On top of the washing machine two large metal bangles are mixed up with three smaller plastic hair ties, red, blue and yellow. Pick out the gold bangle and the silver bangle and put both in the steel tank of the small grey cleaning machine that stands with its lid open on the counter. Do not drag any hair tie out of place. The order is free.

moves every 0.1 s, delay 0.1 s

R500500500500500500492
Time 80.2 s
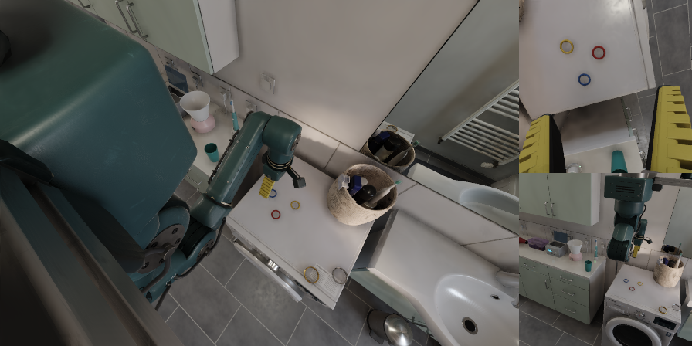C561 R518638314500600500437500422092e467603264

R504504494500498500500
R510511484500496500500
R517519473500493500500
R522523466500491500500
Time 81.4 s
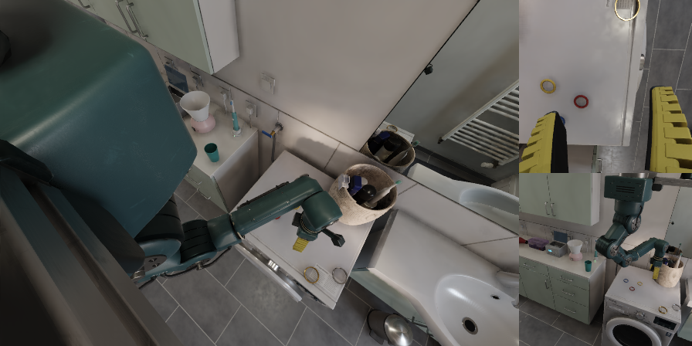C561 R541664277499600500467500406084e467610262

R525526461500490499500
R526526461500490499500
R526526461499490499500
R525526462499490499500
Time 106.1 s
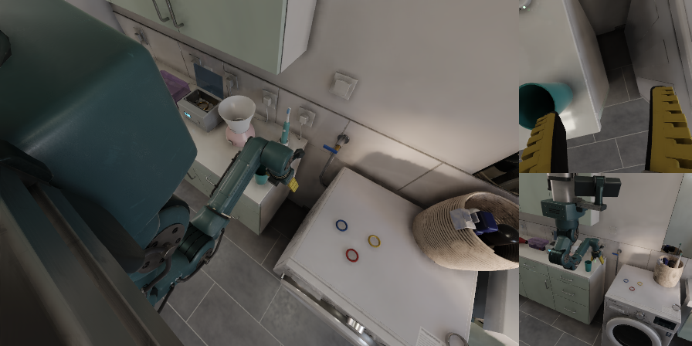C561 R526658326516597521580500440085e465612261

B576503499
B576503500
B576503500
B575503499
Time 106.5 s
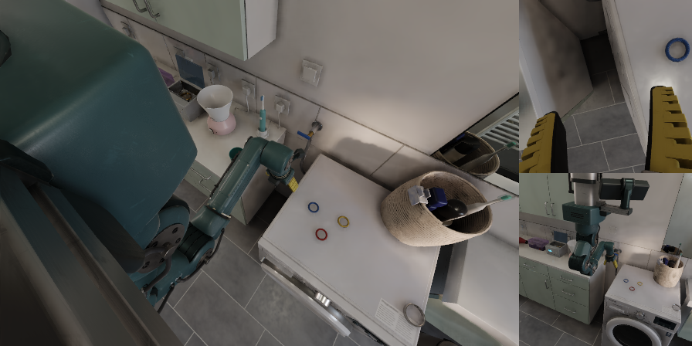C561 R525658326515597521580500440085e462612263

B574503499
B572503500
B570503500
B568503500
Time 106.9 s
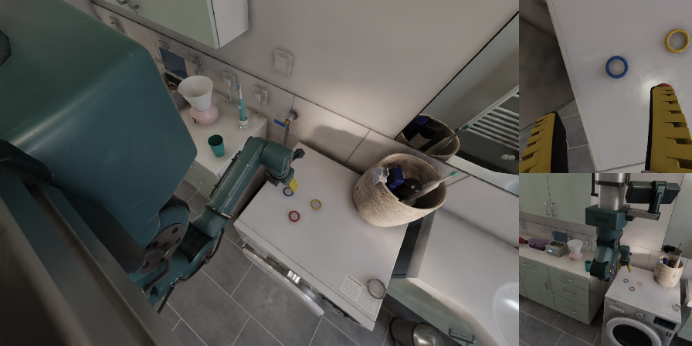C561 R526658326515597521580500440085e462612263

B567503499
B565503499
B562502500
B559502500
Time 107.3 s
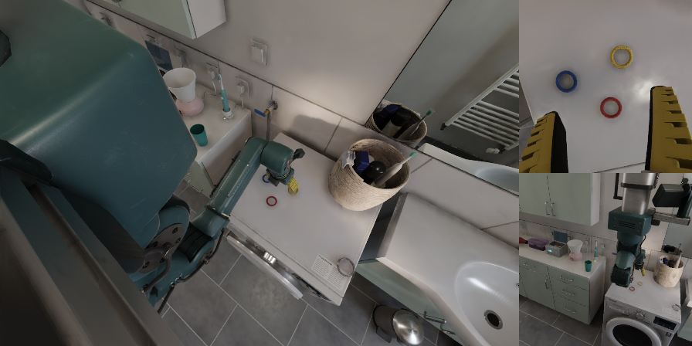C561 R526658326516597521580500440085e462612263

B556503500
B553503499
B549502499
B546501500
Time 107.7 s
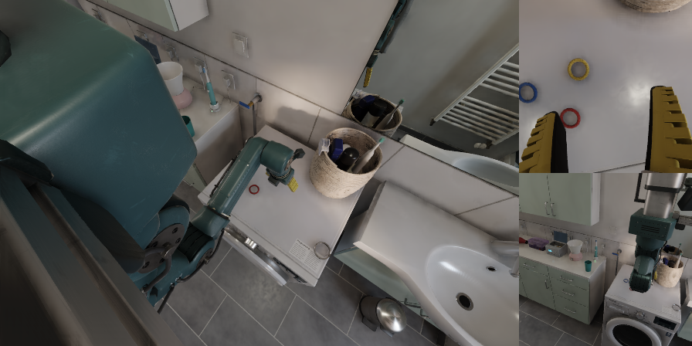C561 R526658326515597521580500440085e465612261

B543502500
B539502500
B534501500
B530501500
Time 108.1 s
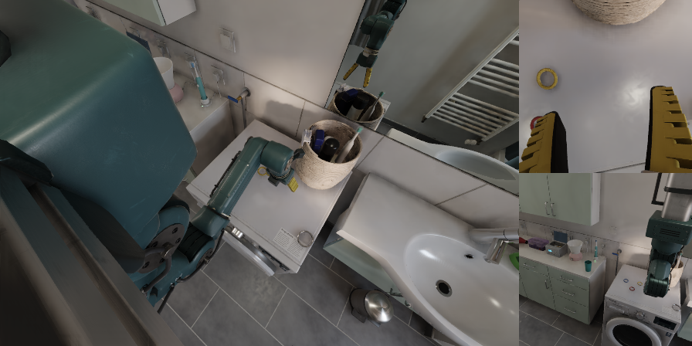C561 R525658326515597521580500440085e465612261

B527502500
B523501500
B518500499
B513501499
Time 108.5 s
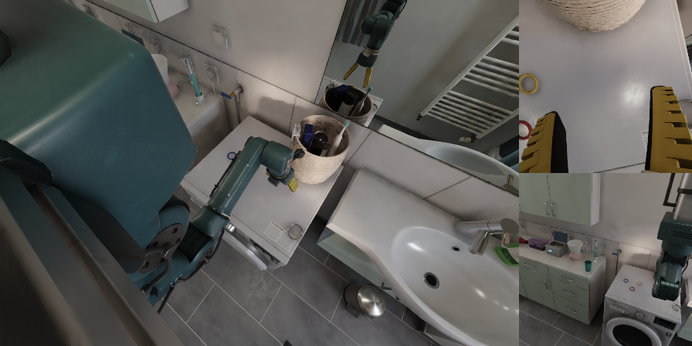C561 R526658326515597521580500440085e464612262

B509501500
hold
hold
hold
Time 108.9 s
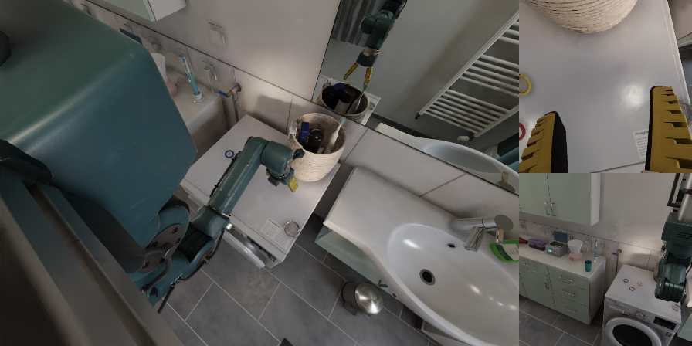C561 R526658326515597521580500440085e465612261

hold
R501501498
R504508489498500501500
R507516478496500503500
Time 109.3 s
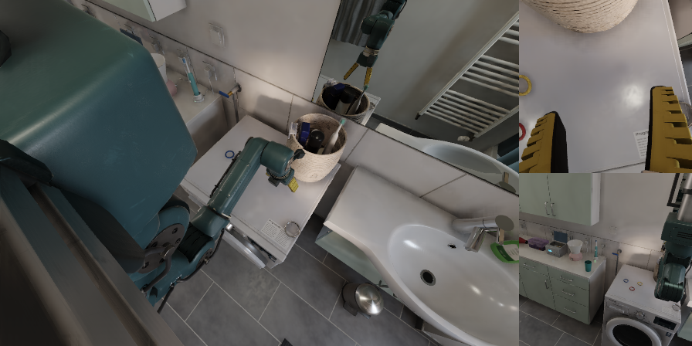C561 R526658325515597521580500440085e465612261

R511523468495500504500
R513527462494499504500
R514529459493499504500
R515530459493500505500
